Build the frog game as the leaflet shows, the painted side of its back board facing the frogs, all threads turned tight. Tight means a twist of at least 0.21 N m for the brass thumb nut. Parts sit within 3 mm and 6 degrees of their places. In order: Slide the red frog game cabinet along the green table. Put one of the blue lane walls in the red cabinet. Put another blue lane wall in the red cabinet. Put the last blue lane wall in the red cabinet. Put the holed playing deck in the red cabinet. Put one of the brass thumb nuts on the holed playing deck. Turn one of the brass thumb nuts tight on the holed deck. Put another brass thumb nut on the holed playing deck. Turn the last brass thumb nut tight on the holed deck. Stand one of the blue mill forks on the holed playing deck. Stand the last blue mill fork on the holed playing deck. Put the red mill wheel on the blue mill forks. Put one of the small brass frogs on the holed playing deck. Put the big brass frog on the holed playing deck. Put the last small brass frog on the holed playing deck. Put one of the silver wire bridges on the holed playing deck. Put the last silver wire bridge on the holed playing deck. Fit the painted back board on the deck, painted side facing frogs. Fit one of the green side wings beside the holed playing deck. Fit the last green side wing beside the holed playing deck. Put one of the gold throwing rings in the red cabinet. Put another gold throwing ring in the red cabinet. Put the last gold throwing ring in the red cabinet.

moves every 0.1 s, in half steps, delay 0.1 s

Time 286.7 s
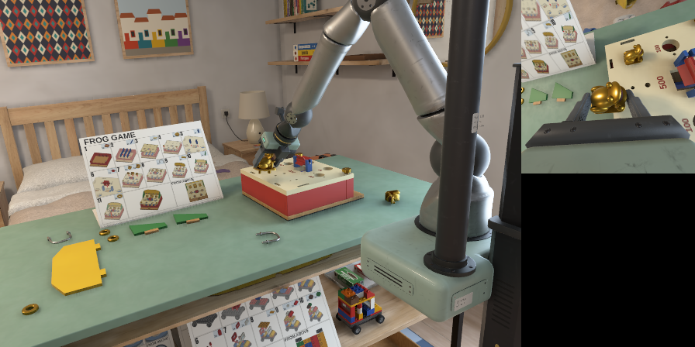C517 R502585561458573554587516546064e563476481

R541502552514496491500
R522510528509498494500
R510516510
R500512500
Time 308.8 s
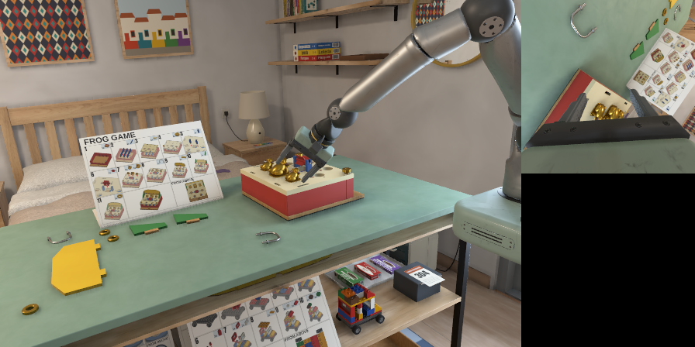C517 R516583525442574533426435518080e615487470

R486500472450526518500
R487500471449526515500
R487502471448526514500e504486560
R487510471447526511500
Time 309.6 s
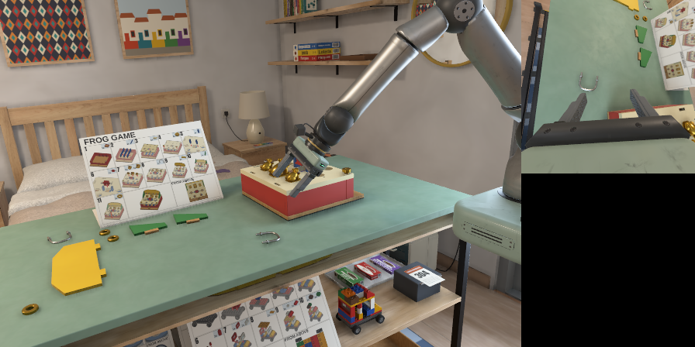C517 R510593511434575498460467585080e611486496

R485588469454522501500
R489578475462518502500
R493560480470514500500
R494538488480508500500
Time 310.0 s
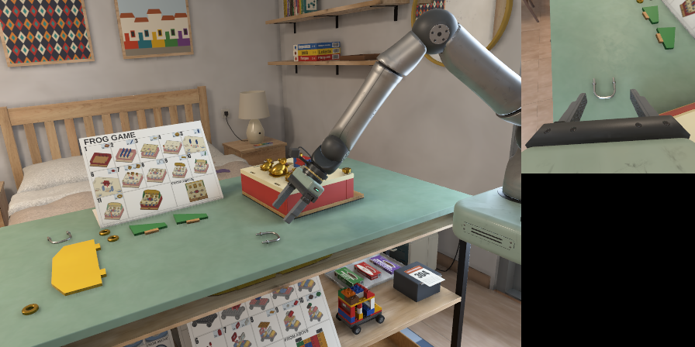C517 R507610505432572486474494596080e600496497

R498522493488504499500
R500512497
R500504497497502500500
hold
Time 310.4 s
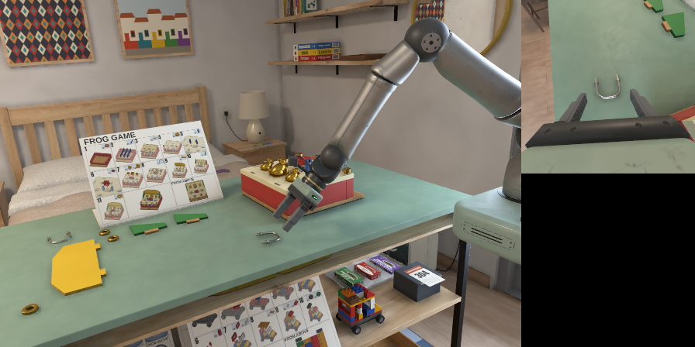C517 R506613504431571483476500597080e598499498

R500502500
hold
hold
hold
R488512496
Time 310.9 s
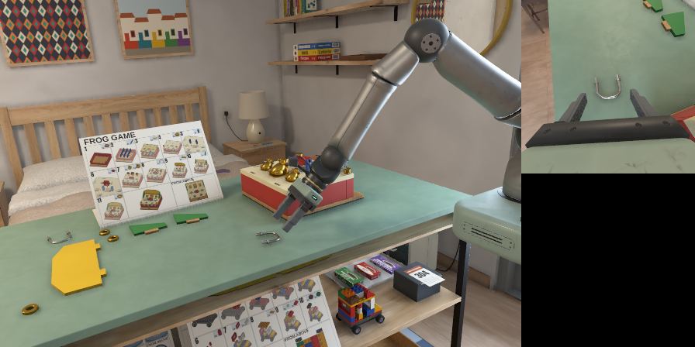C517 R506613504431571483476500597080e598499498

R475524494500502500500
R469530492
R471526492
R478522493
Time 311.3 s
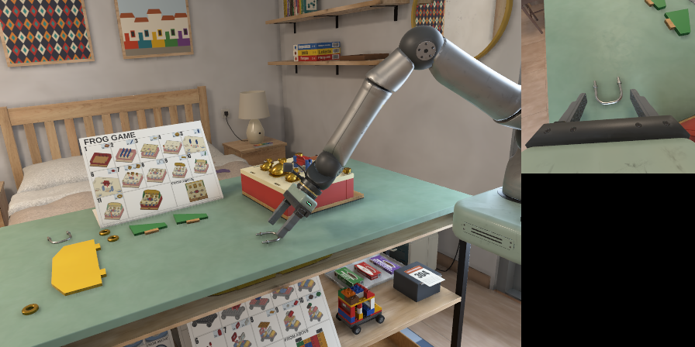C517 R501618503431571484477500597080e593505497

R485516497
R491508499
hold
hold
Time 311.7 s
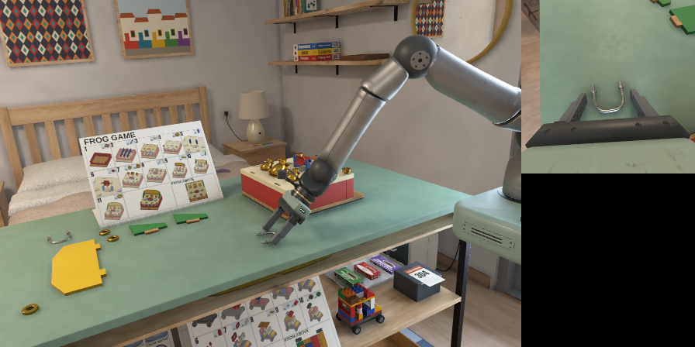C517 R498621502431571484477500597080e591508496

R500500500500500500466
hold
hold
hold
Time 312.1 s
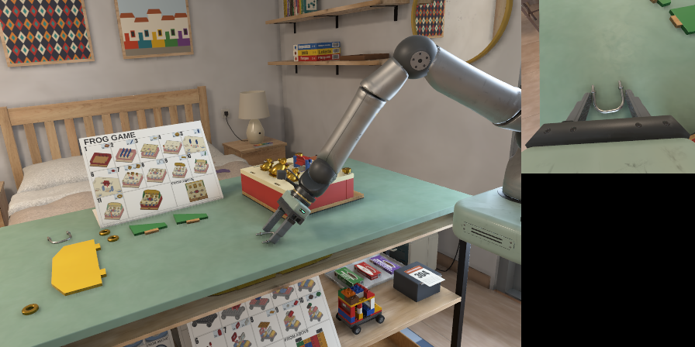C517 R498621502431571484477500597059e591508496

hold
hold
R500478500e512482511
R500452500e523466517
R502434501e532456521
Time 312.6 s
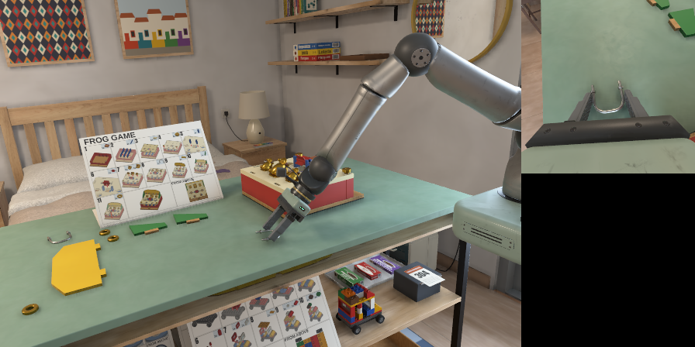C517 R498616502431571484477500597059e594504498

R502424504497502500500e539452528
R513412519485514497500e552444548
R527404534473524493500e563440556
R535404548463532490500e565442540
